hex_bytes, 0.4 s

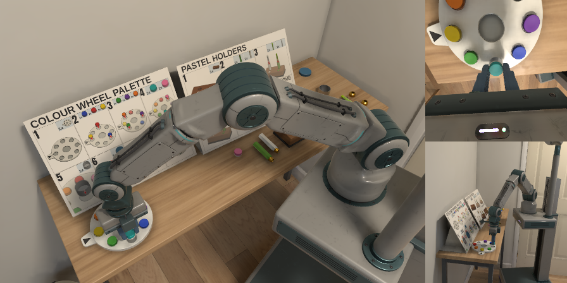R -218 842 444, 1 100 -1, 84 0 54, 24. Base. Camera 893, 0 74 67, 100 0 0

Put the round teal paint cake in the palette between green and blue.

7FF80382A800800800FFF800800800
